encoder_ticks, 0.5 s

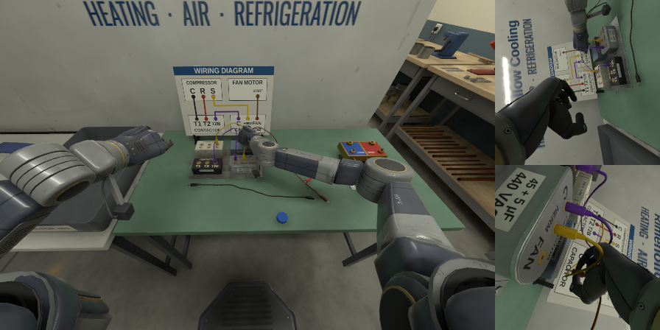R joints 21 74 -97 76 1 -38 11, 704 -37 103, 85 -33 -42, 38 92 4, 2, tips 18 34 107, 19 56 109, 7 45 64, -10 43 57, -22 41 52. L joints 78 79 -65 134 57 -70 -17, 455 258 251, 63 43 -64, -60 80 -5, 15, tips 17 -26 107, 17 -68 108, 6 -44 74, -10 -40 65, -21 -38 59. Torso joints 530. Base. Camera 112 -1 570, 67 -2 -74, -2 -100 0
2292,2886,949,2907,2065,1616,2175,2,18,34,107,19,56,109,7,45,64,-10,43,57,-22,41,52,2940,2943,1305,3570,2697,1253,1852,15,17,-26,107,17,-68,108,6,-44,74,-10,-40,65,-21,-38,59,530,0,0,2048

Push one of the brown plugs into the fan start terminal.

2293,2863,955,2903,2031,1615,2188,0,18,38,105,20,51,106,7,44,65,-10,43,57,-22,41,52,2940,2943,1305,3570,2697,1253,1852,15,17,-26,107,17,-68,108,6,-44,74,-10,-40,65,-22,-39,59,530,0,0,2048
